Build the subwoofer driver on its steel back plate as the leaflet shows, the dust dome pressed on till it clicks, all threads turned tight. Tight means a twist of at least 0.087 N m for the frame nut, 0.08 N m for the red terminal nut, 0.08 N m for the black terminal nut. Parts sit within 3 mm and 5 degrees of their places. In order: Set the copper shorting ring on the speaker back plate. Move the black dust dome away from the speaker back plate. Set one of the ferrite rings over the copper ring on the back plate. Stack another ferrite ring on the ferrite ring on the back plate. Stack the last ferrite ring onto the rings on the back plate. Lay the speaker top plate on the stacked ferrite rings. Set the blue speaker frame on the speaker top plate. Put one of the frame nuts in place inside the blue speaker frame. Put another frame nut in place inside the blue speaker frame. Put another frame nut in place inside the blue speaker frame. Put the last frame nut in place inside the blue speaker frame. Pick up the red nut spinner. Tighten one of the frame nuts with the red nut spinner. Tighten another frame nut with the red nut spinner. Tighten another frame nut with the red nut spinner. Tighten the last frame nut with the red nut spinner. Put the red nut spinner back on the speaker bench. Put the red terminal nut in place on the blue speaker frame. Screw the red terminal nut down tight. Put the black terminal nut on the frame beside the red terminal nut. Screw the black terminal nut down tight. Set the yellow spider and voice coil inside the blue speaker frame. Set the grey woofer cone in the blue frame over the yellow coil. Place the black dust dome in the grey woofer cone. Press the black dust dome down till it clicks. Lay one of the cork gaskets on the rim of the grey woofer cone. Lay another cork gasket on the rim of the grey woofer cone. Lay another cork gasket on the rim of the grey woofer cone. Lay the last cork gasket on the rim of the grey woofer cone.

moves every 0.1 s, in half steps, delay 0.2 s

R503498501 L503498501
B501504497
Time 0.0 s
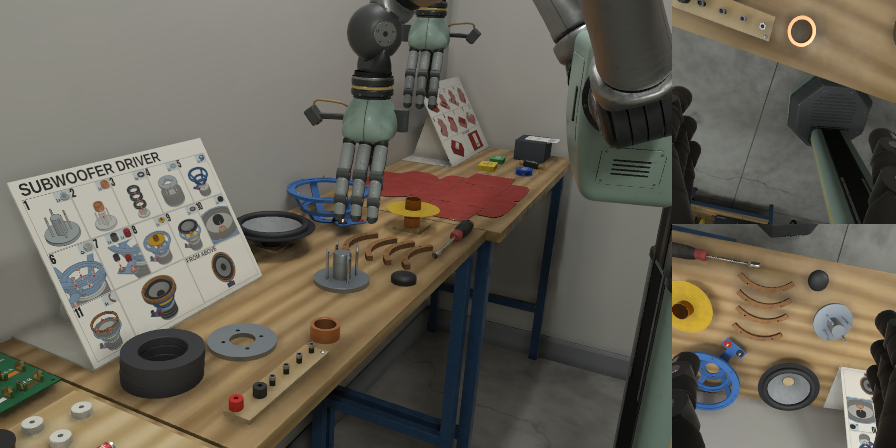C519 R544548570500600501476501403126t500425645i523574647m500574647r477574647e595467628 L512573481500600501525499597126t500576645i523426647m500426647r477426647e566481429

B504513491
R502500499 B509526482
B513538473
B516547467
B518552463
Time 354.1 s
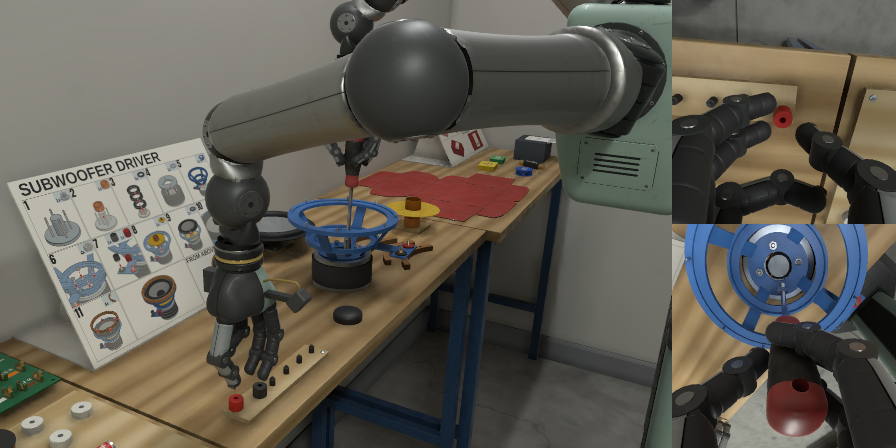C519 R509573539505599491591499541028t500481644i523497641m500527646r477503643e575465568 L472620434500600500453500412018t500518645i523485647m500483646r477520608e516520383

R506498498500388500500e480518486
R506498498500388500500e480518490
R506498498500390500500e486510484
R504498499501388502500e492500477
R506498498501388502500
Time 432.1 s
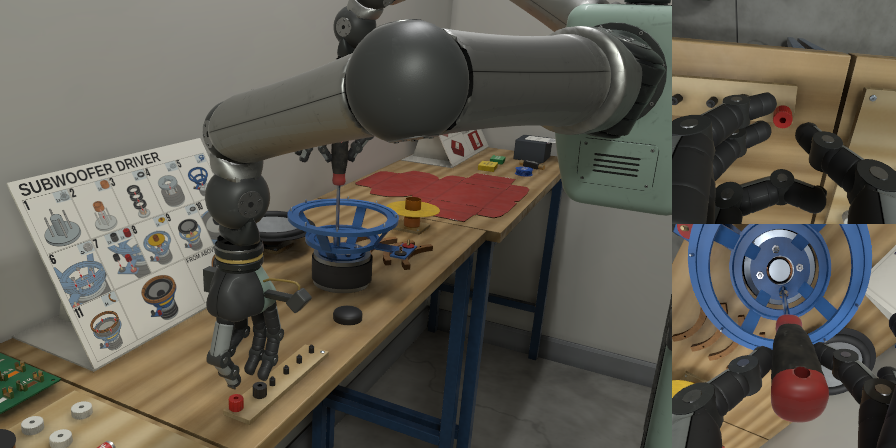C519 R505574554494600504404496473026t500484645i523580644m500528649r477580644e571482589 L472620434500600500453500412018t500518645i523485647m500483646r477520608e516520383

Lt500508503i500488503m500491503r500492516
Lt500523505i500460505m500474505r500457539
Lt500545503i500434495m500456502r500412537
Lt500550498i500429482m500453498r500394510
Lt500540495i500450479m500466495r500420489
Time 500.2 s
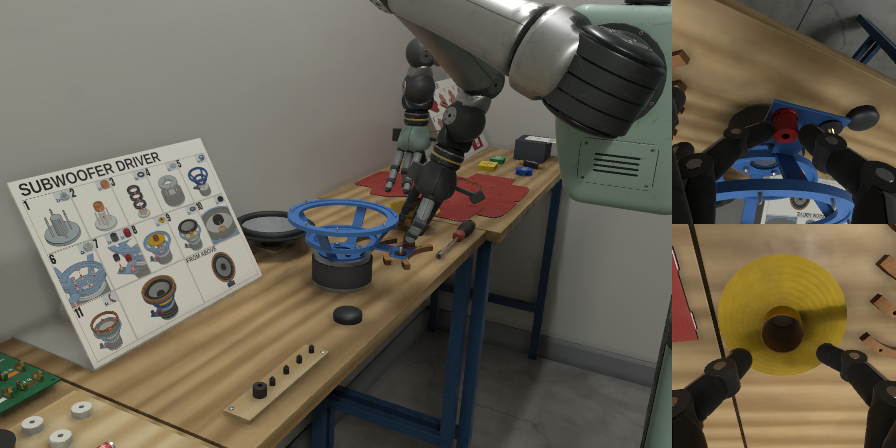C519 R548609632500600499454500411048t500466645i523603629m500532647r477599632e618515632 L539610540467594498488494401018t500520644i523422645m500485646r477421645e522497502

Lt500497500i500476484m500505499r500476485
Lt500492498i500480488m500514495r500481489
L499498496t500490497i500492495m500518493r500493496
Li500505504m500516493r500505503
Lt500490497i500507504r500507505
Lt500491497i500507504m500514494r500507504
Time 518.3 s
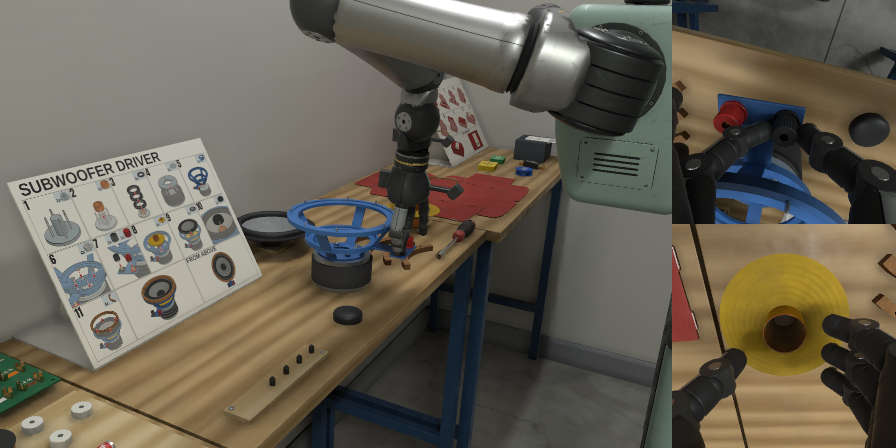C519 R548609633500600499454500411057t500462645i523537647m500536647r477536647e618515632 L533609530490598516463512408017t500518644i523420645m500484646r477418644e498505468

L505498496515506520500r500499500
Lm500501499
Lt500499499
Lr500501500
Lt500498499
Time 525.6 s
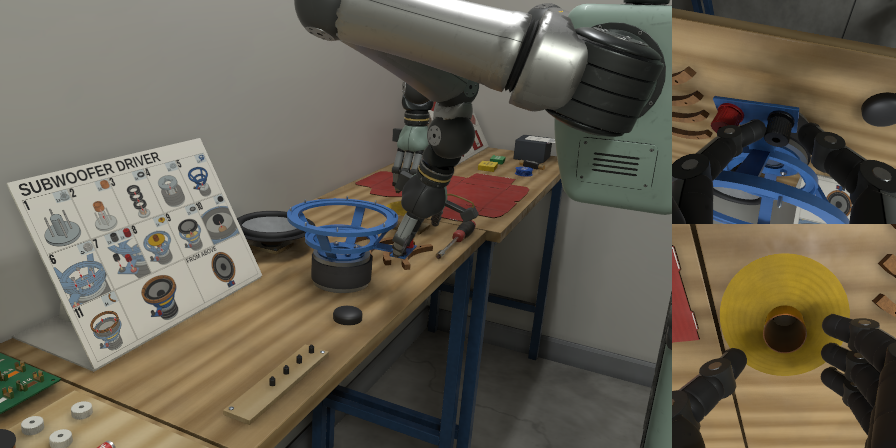C519 R548609633500600499454500411057t500462645i523537647m500536647r477536647e618515632 L536609528476593529456517412022t500520645i523397629m500481647r477398630e500504474

L484498510
L489498498
L496500493
hold
hold
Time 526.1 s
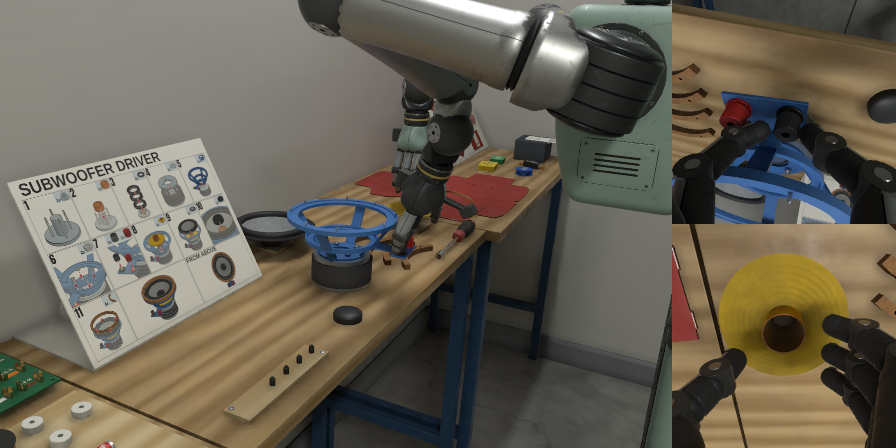C519 R548609633500600499454500411057t500462645i523537647m500536647r477536647e618515632 L533609530476593529456517412021t500520645i523397629m500482647r477398630e500504472

hold
hold
L498502488500498500500
L498504482
L512500485499498498500
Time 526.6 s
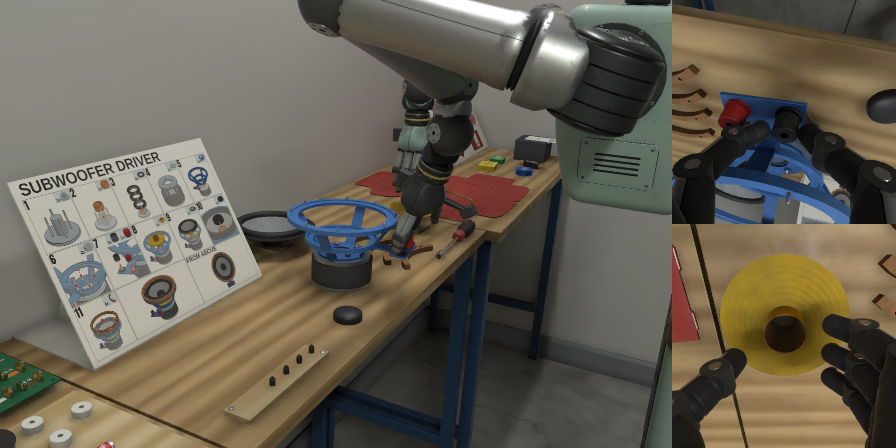C519 R548609633500600499454500411057t500462645i523537647m500536647r477536647e618515632 L533609529476593529456517412021t500520645i523397629m500481647r477398630e500504472

L525498494
L512496511
L489494523
L472498516
L467502503
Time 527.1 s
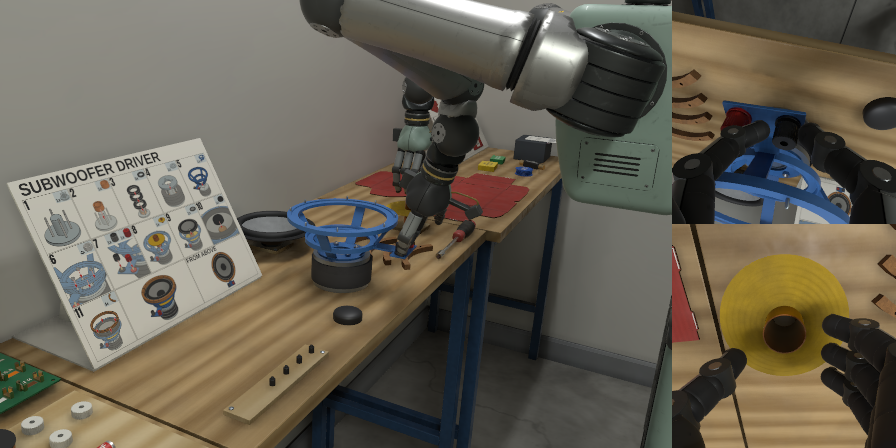C519 R548609633500600499454500411057t500462645i523537647m500536647r477536647e618515632 L535609530477593528457516411022t500521645i523397629m500482647r477398630e500504474

L489504485
L516502473e499496498
L533498478
L537496492
L514494510
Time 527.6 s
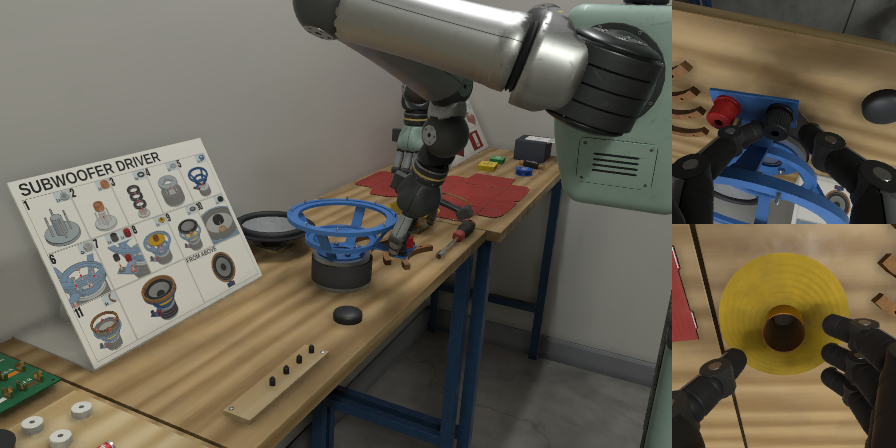C519 R548609633500600499454500411057t500462645i523537647m500536647r477536647e618515632 L534610528477593529457517411024t500520645i523397629m500478648r477398630e500504472

L486494522
L469500515
L467502503
L489502485
L516502473
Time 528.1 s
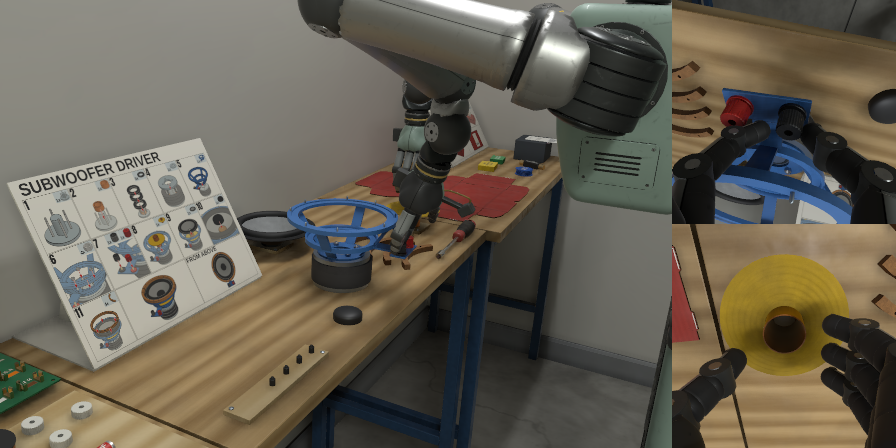C519 R548609633500600500454500411057t500462645i523537647m500536647r477536647e618515632 L531609531477593529457517411021t500521645i523397629m500482647r477398630e499505471

L532498481
L537496492
L513494508
L488496521e503494501
L469500515
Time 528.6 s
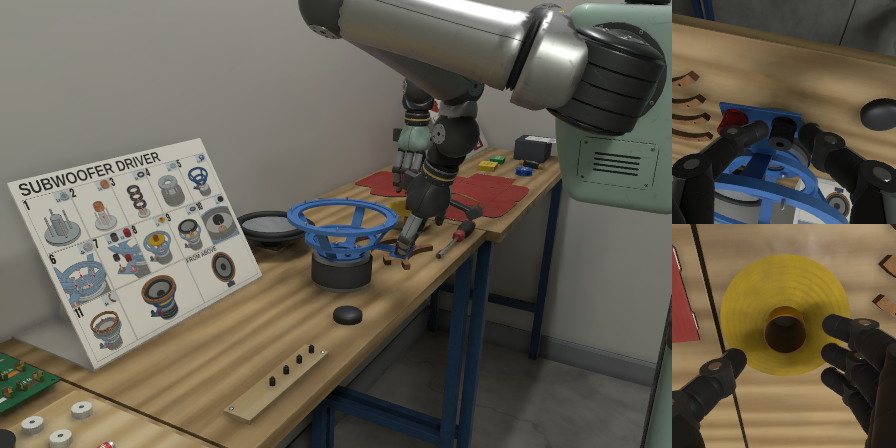C519 R548609633500600499454500411057t500462645i523537647m500536647r477536647e618515632 L536609529477593529457517411021t500520645i523397629m500482647r477398630e500504474

L467500503
L489502487
L514502474
L533500478
L537498492
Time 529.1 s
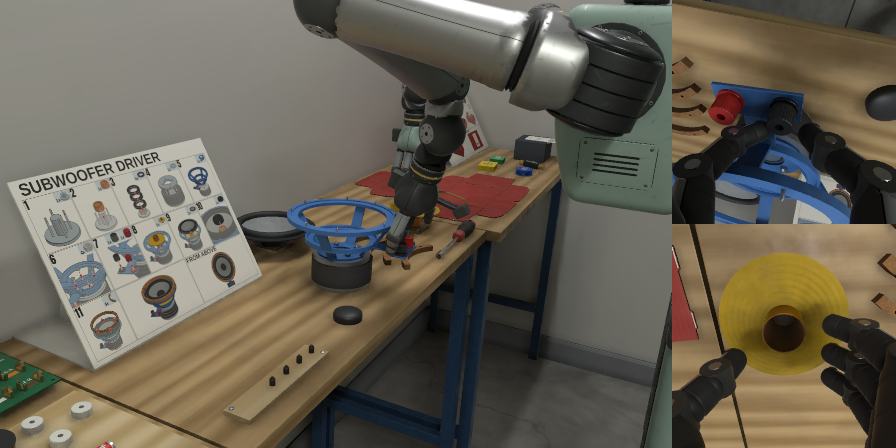C519 R548609633500600499454500411057t500462645i523537647m500536647r477536647e618515632 L532609529477593529457517411023t500520645i523397629m500479648r477398630e499504470

L516494509
L488494521
L469500515
L465502503
L487504486
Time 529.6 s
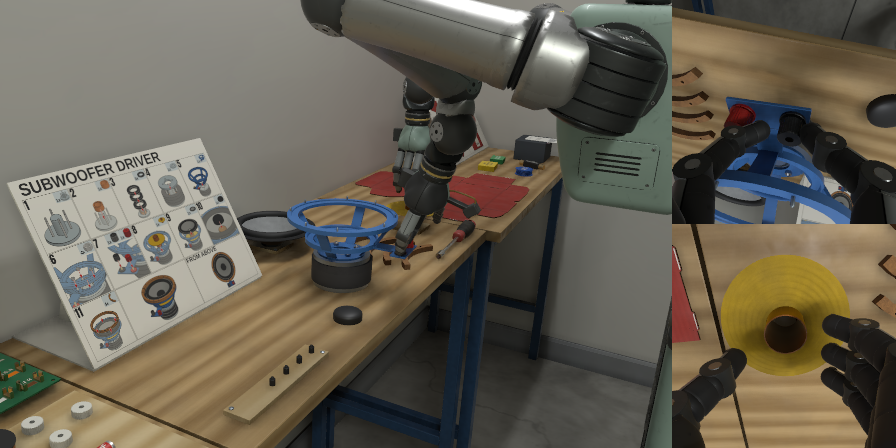C519 R548609633500600500454500411057t500462645i523537647m500536647r477536647e618515632 L533609531477593528457517411022t500522645i523397629m500482647r477398630e500504472

L516502473
L533498480
L537494492
L513494508e508492516
L486496522
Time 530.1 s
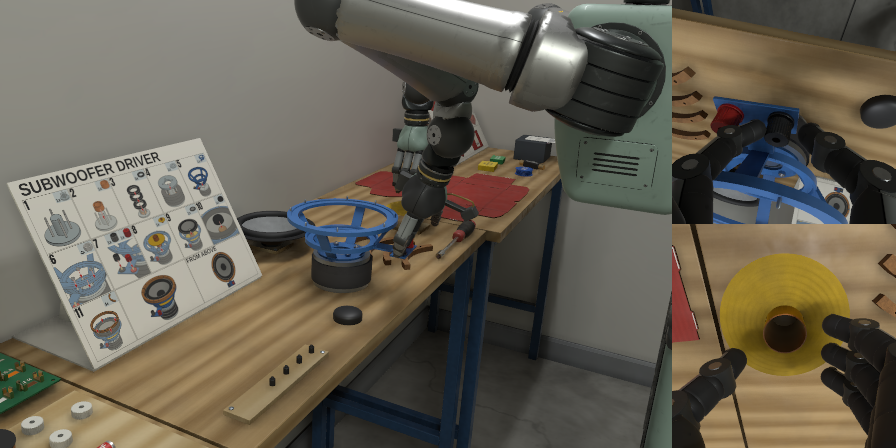C519 R548609633500600499454500411057t500462645i523537647m500536647r477536647e618515632 L536609528477593529457517411022t500520645i523397629m500481647r477398630e500505473

L469500515
L465500503
L489504485
L516502473
L533498480
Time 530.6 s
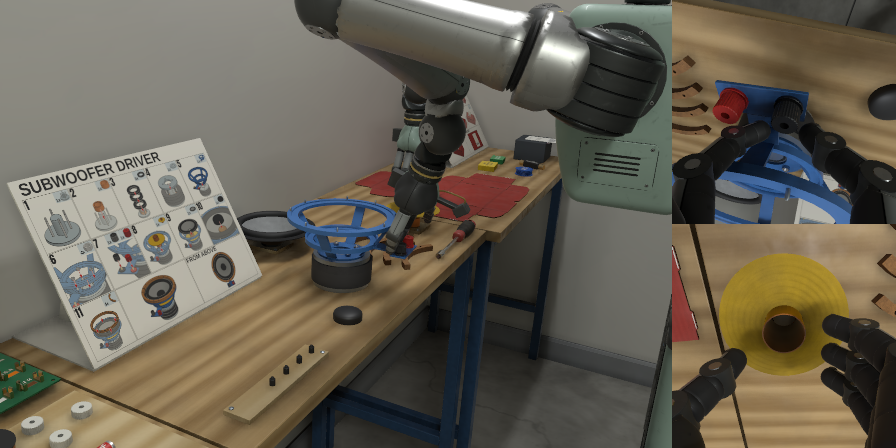C519 R547609633500600499454500411057t500462645i523537647m500536647r477536647e618515632 L531610530477593529457517411021t500520645i523397629m500482647r477398630e499505470

L537496492
L514494510
L488494521
L471500514
L465502503e487502468
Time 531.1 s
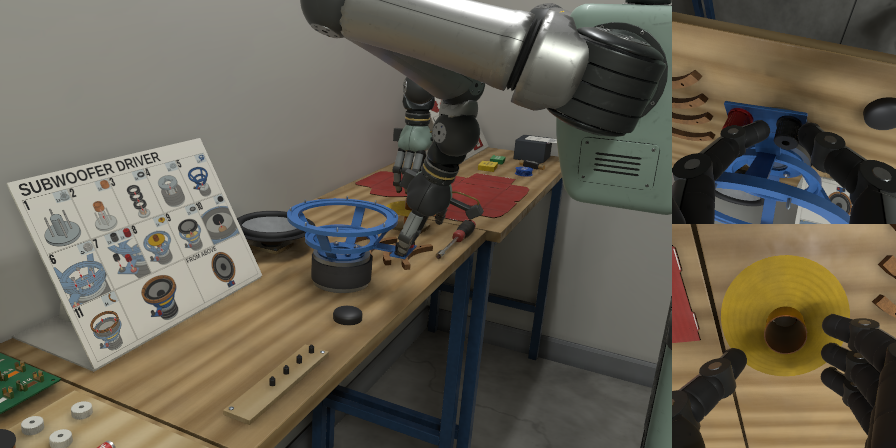C519 R548609633500600499454500411057t500462645i523537647m500536647r477536647e618515632 L535609530477593528457516411022t500521645i523397629m500482647r477398630e500505474

L487502486e493500479
L516500473e499500496
L533498480e505498515
L537496492
L516494509
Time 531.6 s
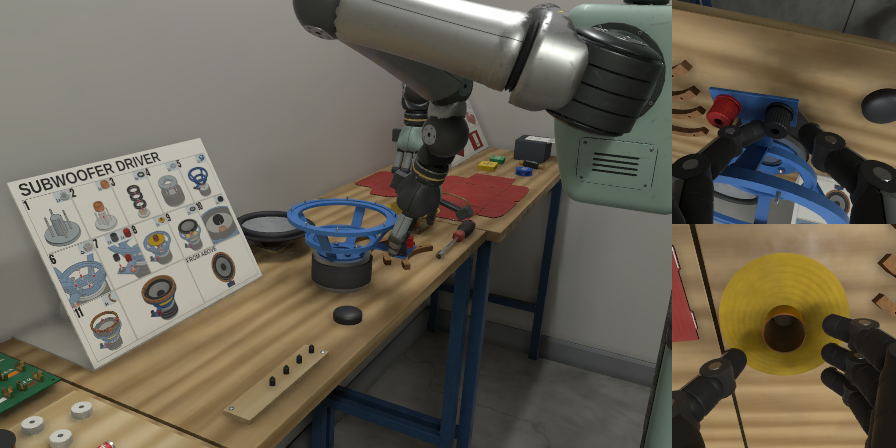C519 R548609633500600499454500411057t500462645i523537647m500536647r477536647e618515632 L534610528477593529457517411024t500520645i523397629m500478648r477398630e500504472

L488496521
L469500515
L465502503
L487504486
L516502473
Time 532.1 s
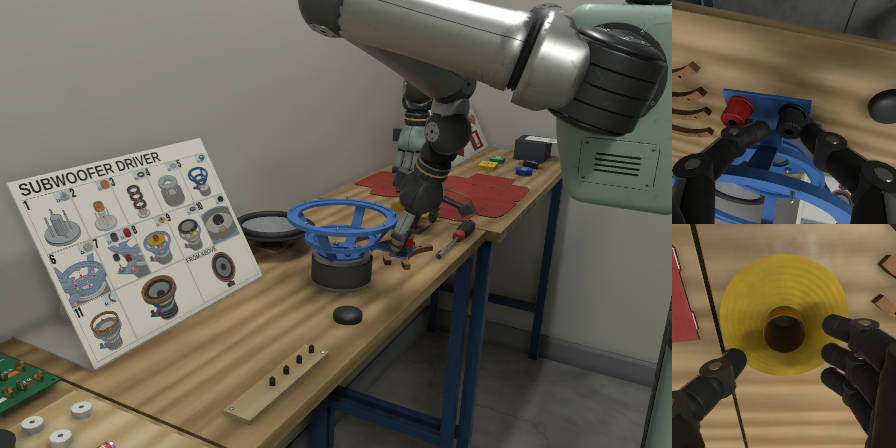C519 R548609633500600500454500411057t500462645i523537647m500536647r477536647e618515632 L531609531477593528457517411021t500521645i523397629m500482647r477398630e499505470

L533498480
L537496492
L513494508
L490494520e499496498
L484498510e497496491
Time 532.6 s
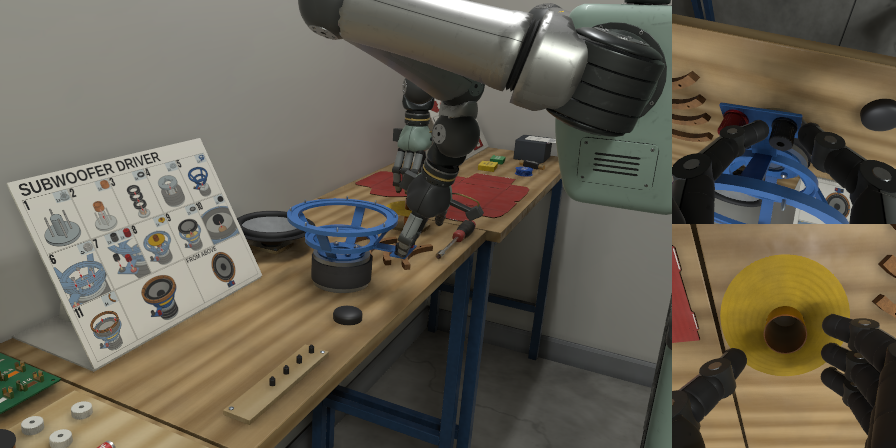C519 R548609633500600499454500411057t500462645i523537647m500536647r477536647e618515632 L536609529477593529457517411021t500520645i523397629m500482647r477398630e500505474

L491498497
L496500493
hold
L503498495
hold
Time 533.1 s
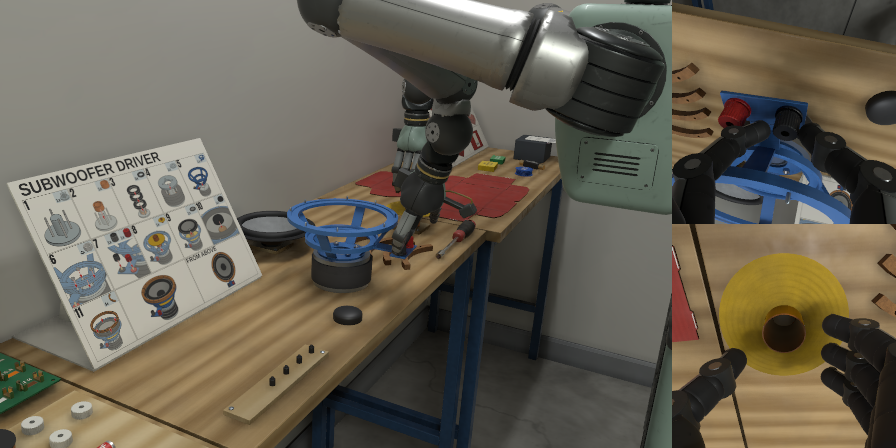C519 R548609633500600499454500411057t500462645i523537647m500536647r477536647e618515632 L533609530477593529457517411021t500520645i523397629m500482647r477398630e500504472

hold
hold
L497504491503500501500
L497506484
L512502485
L525498494
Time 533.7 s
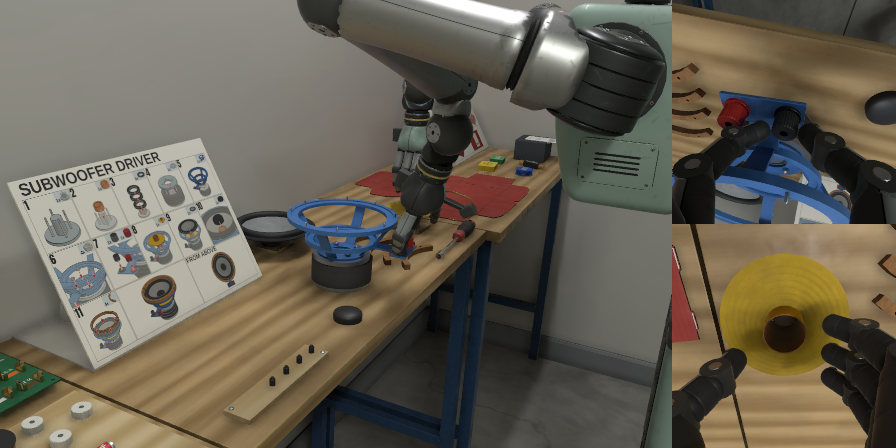C519 R548609633500600499454500411057t500462645i523537647m500536647r477536647e618515632 L533609529476593530457517411022t500520645i523397629m500480647r477398630e499505471

L512496511m500504499
L489494523m500501499
L473498515
L467500503
L487504486
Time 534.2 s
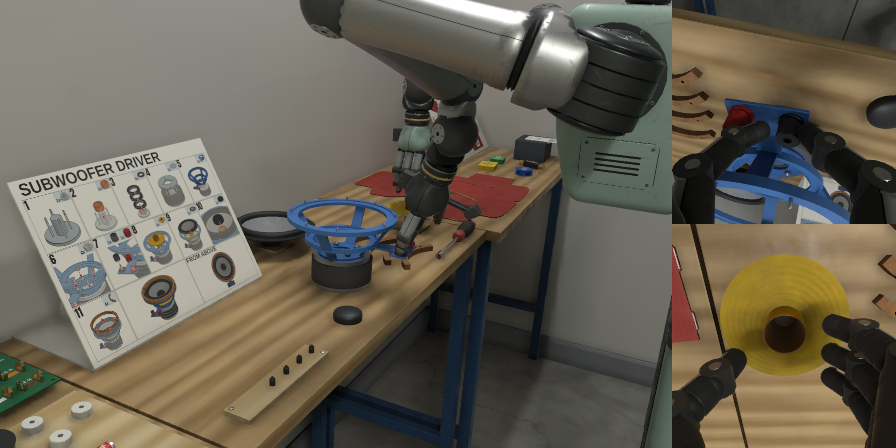C519 R548609633500600499454500411057t500462645i523537647m500536647r477536647e618515632 L534609531476593529457517411022t500522645i523397629m500482646r477398630e500505472

L514502474
L533498480
L537496492m500503500
L514494510e511492521
L490494520500498500500
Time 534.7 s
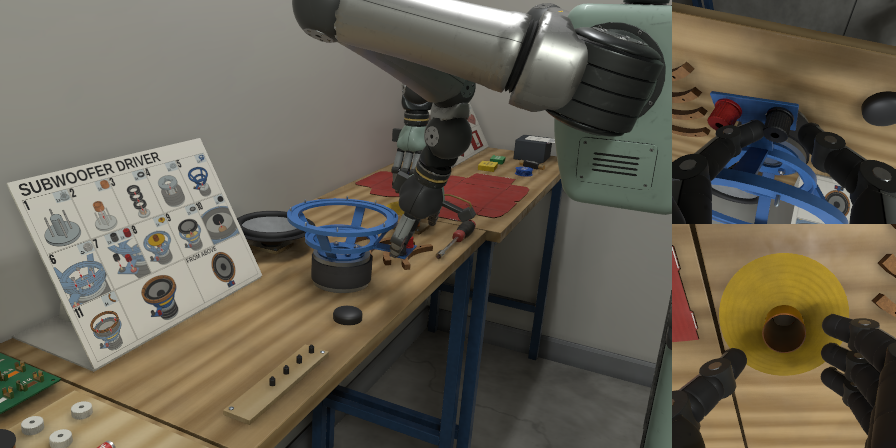C519 R548609633500600499454500411057t500462645i523537647m500536647r477536647e618515632 L535610528476593530457517411023t500520645i523397629m500480647r477398630e500505473

L484498510500490500500
L489502498502484499500
L496502495500488500500
L501500496
hold
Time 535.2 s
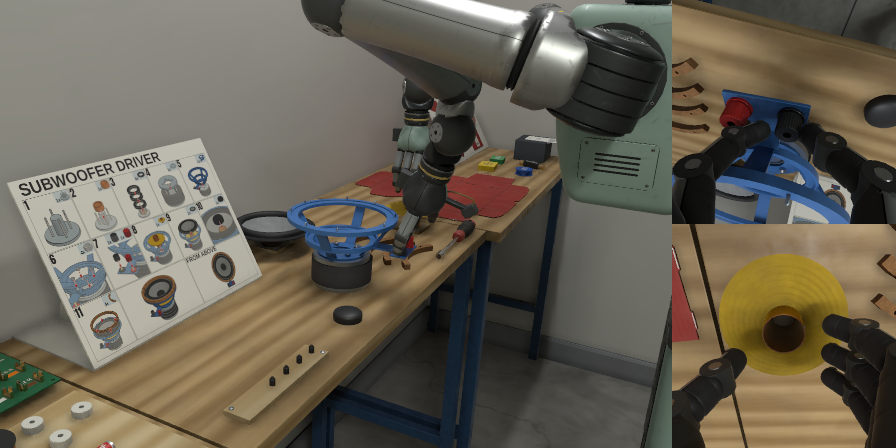C519 R548609633500600500454500411057t500462645i523537647m500536647r477536647e618515632 L533610530474593528464517408021t500521645i523397629m500482647r477398630e501504475

hold
hold
hold
Lt500498500m500502500
L502498499500498500500m500502499
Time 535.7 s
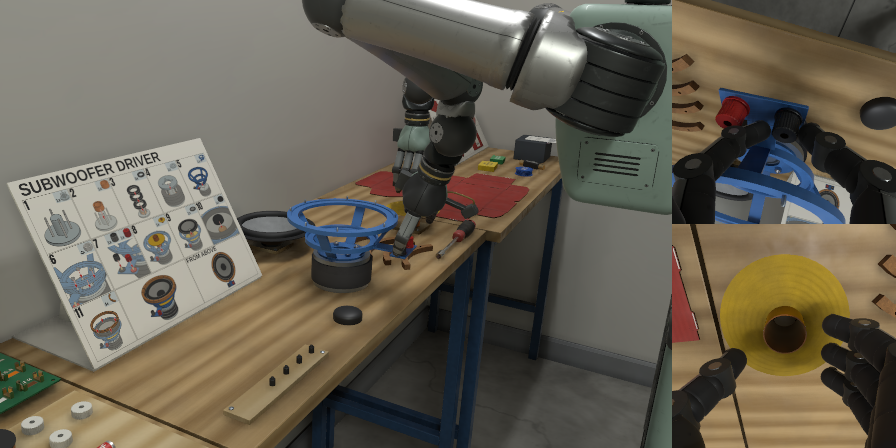C519 R548609633500600499454500411057t500462645i523537647m500536647r477536647e618515632 L533610530474593527465517408020t500520645i523397629m500482647r477398630e501504476

Lt500493498i500502502m500511496r500502502
L503498497500506500500t500486494i500506505m500520491r500506505
L503500495500532500500t500481492m500526488
L500500494500556500500t500483493i500506505m500523489r500506505
L500500494502566499500t500483493i500506505r500506505e468518405
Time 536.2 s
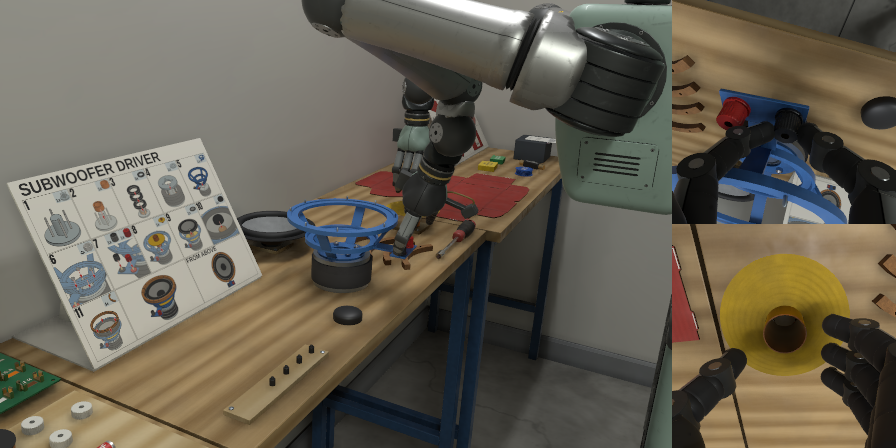C519 R548609633500600499454500411057t500462645i523537647m500536647r477536647e618515632 L533610530476593529456516412014t500518644i523402633m500487645r477402633e500505472

L502500493502564499500i500506505r500507505
L503500495500542500500t500484494i500507505m500522490r500507505
L503500497t500485494i500506504m500522490
Lm500521490r500505503
Lt500486495i500504502
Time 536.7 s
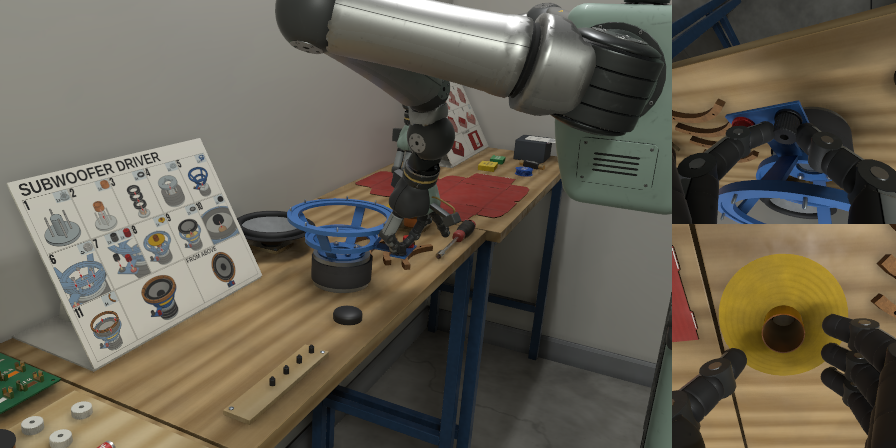C519 R548609633500600500454500411057t500462645i523537647m500536647r477536647e618515632 L533610530490592537423517438014t500517644i523410639m500486646r477411640e495508456

Li500504502m500520491
Lt500487495i500504502r500503502
Lt500490496m500515494r500502501
Lt500496499i500499500m500505498r500501500
Lt500501500i500498499m500499500r500499499
hold
Lt500501500r500498499
Lm500499500
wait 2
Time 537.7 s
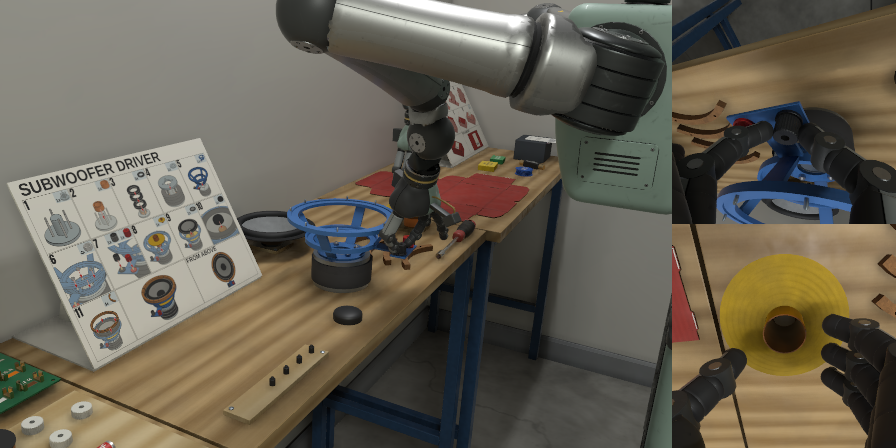C519 R548609633500600499454500411057t500462645i523537647m500536647r477536647e618515632 L533610530491592537423517438019t500520645i523414641m500484646r477414641e495508456

L501498497500496500500
L502498499500470500500
L503498501500444500500t500499499
L503498501500432500500m500501500e528480590
L503496501500434500500
L502496499500460500500
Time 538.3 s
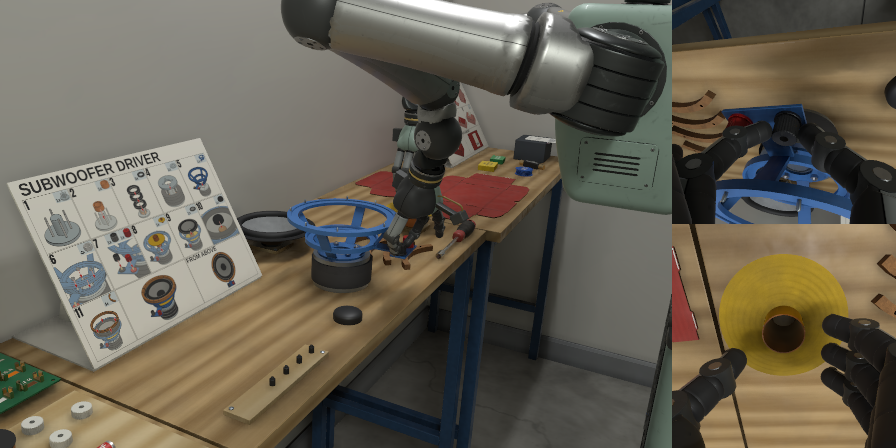C519 R548609633500600500454500411057t500462645i523537647m500536647r477536647e618515632 L533610530482593533444517419019t500520645i523414641m500483646r477414641e498506469

L501498497501484502500t500499500
hold
L501498496500500500500
hold
Lm500501499
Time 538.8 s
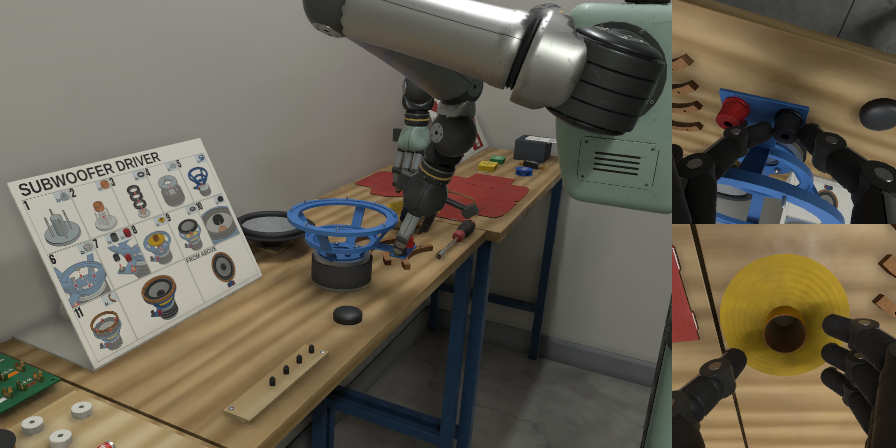C519 R548609633500600500454500411057t500462645i523537647m500536647r477536647e618514632 L534610530474593527466517408019t500520645i523414641m500484646r477414641e501504476

Lt500501500i500484488m500500499r500483488
Lt500492497i500486490m500513495r500486490
L502500499t500483493i500494495m500526488r500494495
L502500499500502500500t500475488i500505504m500536479r500505503
L503498497500508500500m500534481
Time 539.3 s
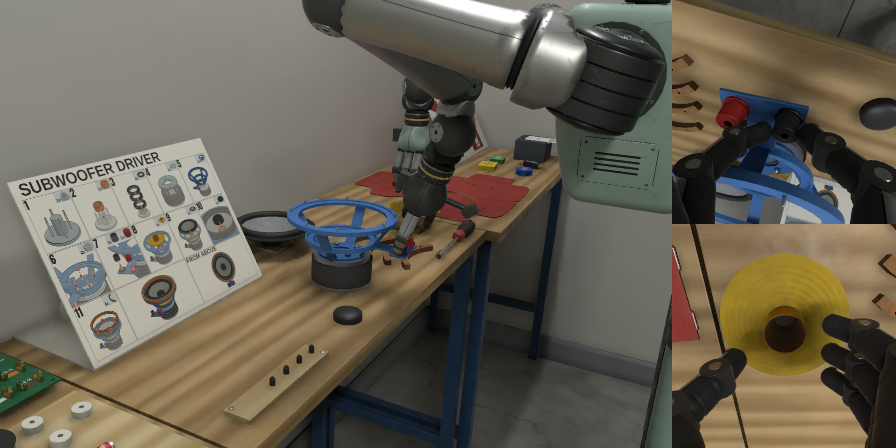C519 R548609633500600499454500411057t500462645i523537647m500536647r477536647e618515632 L534610530474593526466517408016t500519644i523402633m500485645r477402633e501504476

L503498495500530500500t500477489i500507504m500532481r500507504
L501500496502556499500t500478490i500507504m500531482r500507504
L500500494502566499500i500507504m500531483r500507504e468520405
L501500496502564499500t500481492i500507504m500527486
L501498497500542500500i500507504m500528485r500504503
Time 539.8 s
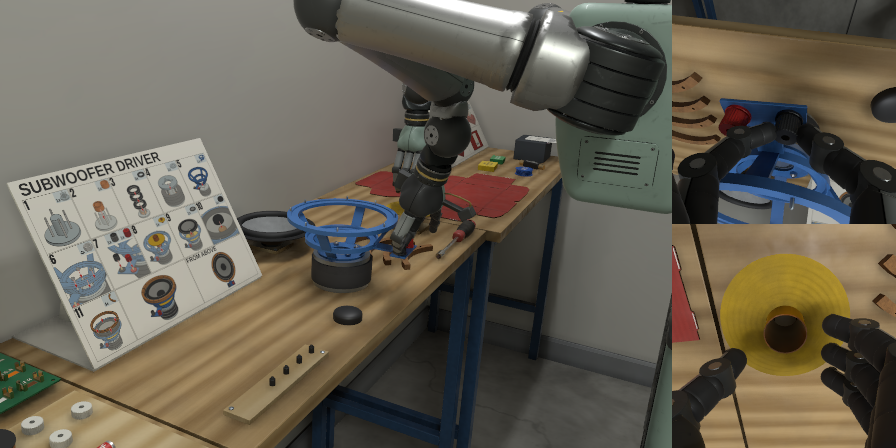C519 R548609633500600499454500411057t500462645i523537647m500536647r477536647e618515632 L533610530482593533441517421013t500517643i523412640m500487645r477412639e496507463

L502498499500516500500i500507504m500529484r500504503
Li500505503r500505503
Lm500528485r500506503
hold
Lt500483493m500527485r500503502
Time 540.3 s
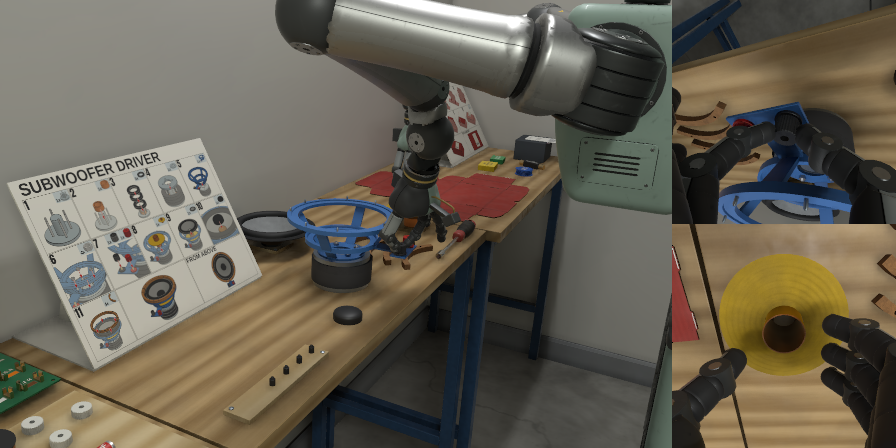C519 R548609633500600499454500411057t500462645i523537647m500536647r477536647e618515632 L533610530491593537423517439013t500517643i523421645m500487646r477418643e495509455

Lt500487495m500521490r500501501
Lt500496498m500508497r500499500
Lt500501500m500499500r500499499
hold
L502500499500496500500
L502498499500470500500e508492537
L503498501500444500500
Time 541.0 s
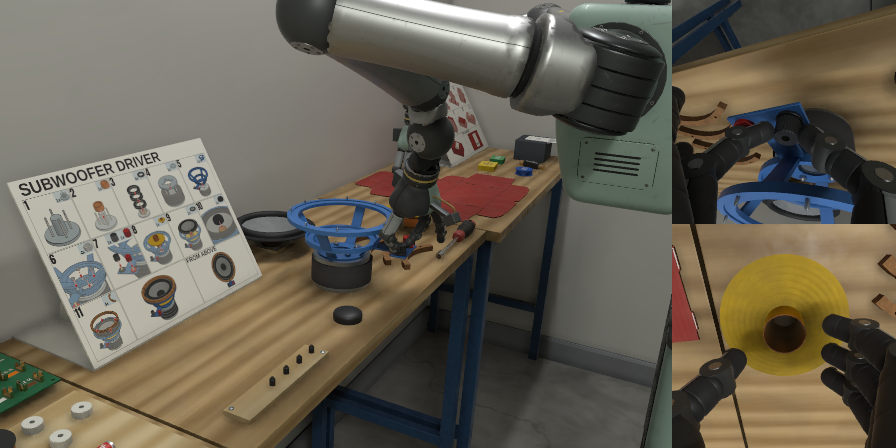C519 R548609633500600500454500411057t500462645i523537647m500536647r477536647e618515632 L533610530491593537424517438017t500519644i523422645m500485646r477421644e495509456

L505498503501432502500e530480595
L503498501501434502500
L502498499500458500500t500498499
L501498497500484500500t500497499
L501498496
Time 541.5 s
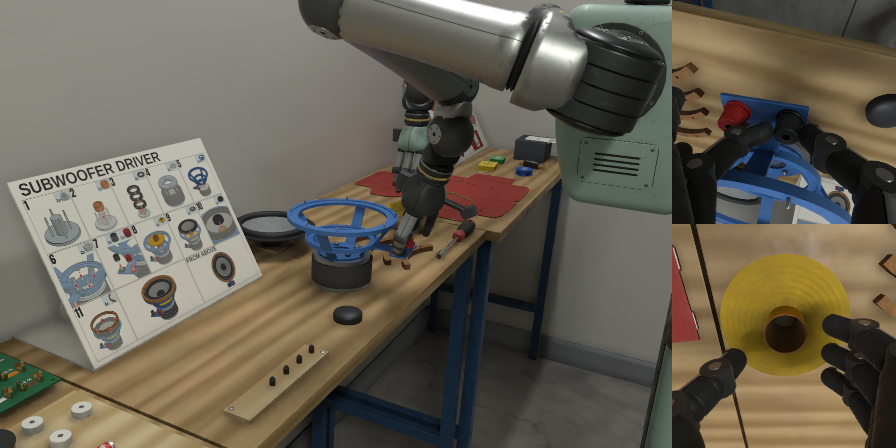C519 R548609633500600499454500411057t500462645i523537647m500536647r477536647e618515632 L534610531475593527464517408018t500520644i523422645m500485646r477420644e501505475

Lt500496499
hold
hold
Lt500493498i500478486m500512496r500479487
Lt500484494i500483490m500525488r500484491
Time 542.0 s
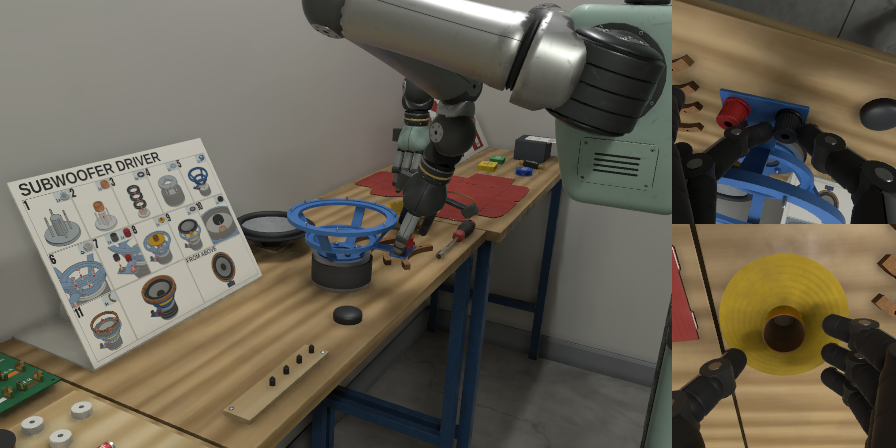C519 R548609633500600499454500411057t500462645i523537647m500536647r477536647e618515632 L534610530474593526465517408017t500519644i523422645m500485646r477420644e501504476

Lt500477489i500493495m500535479r500494497
Li500502501m500533480r500505503
L503498495500502500500i500505503m500532482r500507504
L503498495500506500500t500479491i500507504m500531483r500507504
L503498495500522500500r500507504
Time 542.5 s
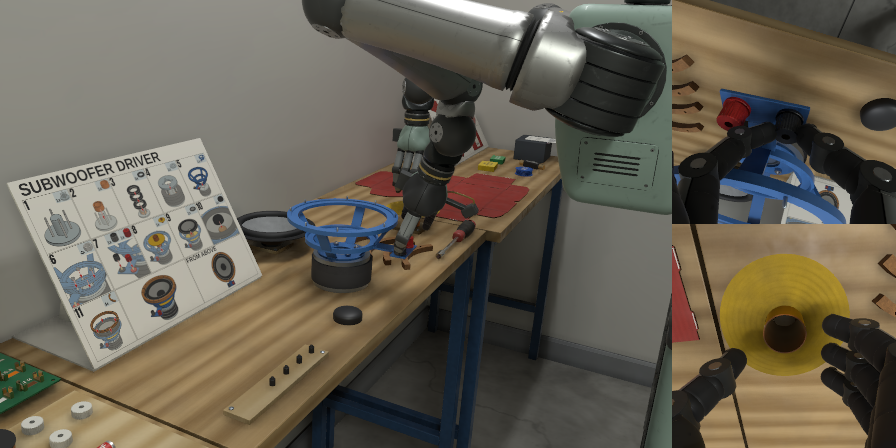C519 R548609633500600499454500411057t500462645i523537647m500536647r477536647e618515632 L534610530474593526465517408013t500518643i523410639m500487645r477411639e501505476

L503498495500540500500t500480491i500507504m500530483r500507504
L503498495500548500500i500507503r500506503
L503498495502546499500t500481492i500506503m500529484r500505502e481510437
L501498496502530499500
Lt500484494i500503501m500525487r500503501
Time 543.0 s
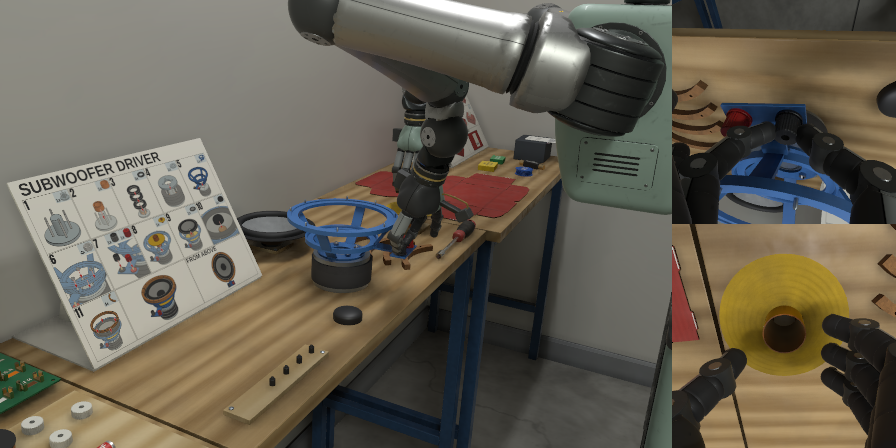C519 R548609633500600500454500411057t500462645i523537647m500536647r477536647e618515632 L534610530484593534437517424013t500517643i523420644m500487646r477420644e497507464

Lm500526486
Lt500483493m500527486
L500498500t500483493m500526486
Lt500484493m500525487
Lt500488495m500519491
Lt500496499m500507498
Lt500501500m500500501
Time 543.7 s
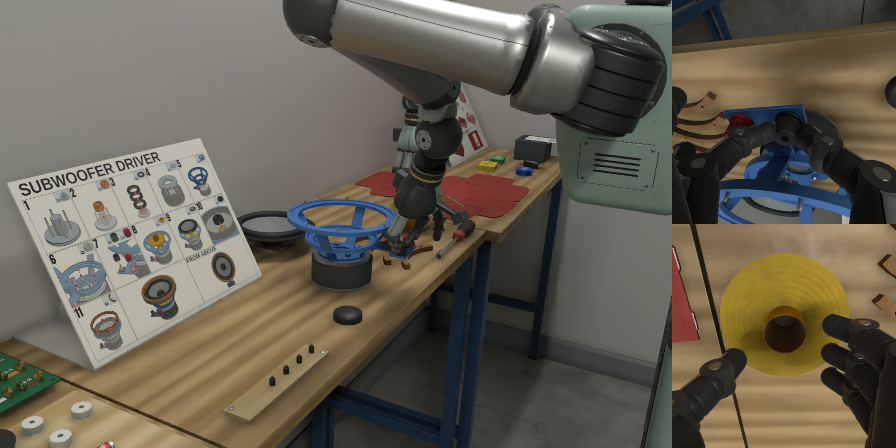C519 R548609633500600499454500411057t500462645i523537647m500536647r477536647e618515632 L534609530486593535433517428015t500519644i523423645m500486647r477423645e496507461

Lm500499500
L500500500501498502500
L500500500501480502500
L502498499500460500500t500499500i500497499m500500499r500497499
L503498501500452500500
L503498501500454500500
L502498499500470500500t500499500
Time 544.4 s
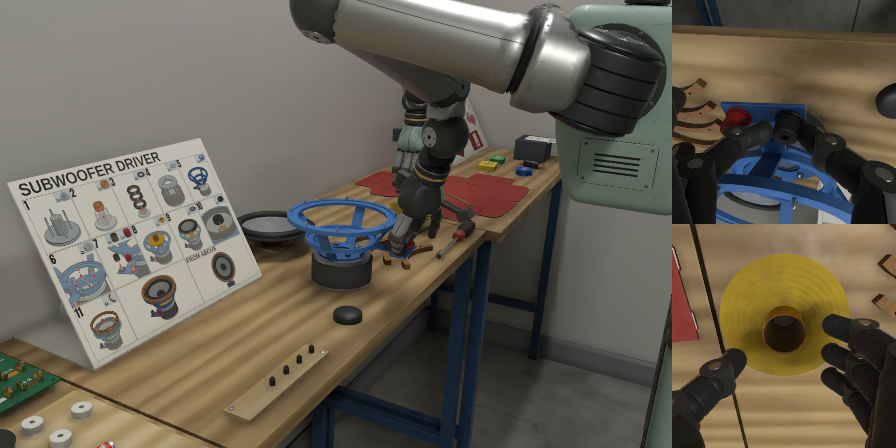C519 R548609633500600499454500411057t500462645i523537647m500536647r477536647e618515632 L534610530478593530453517414018t500520644i523421644m500484646r477421644e499505471

L501498497500488500500
Lt500499499
hold
Lt500499499
Lt500499499
